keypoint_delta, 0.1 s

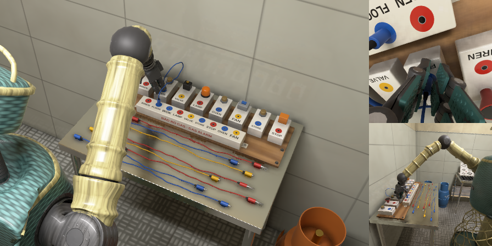R -64 1267 1417, 28 94 18, -48 -2 88, 13. Base. Camera 2198, 3 72 69, 100 -4 0

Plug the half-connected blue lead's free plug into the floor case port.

R500500499504501492495500509 B500500500
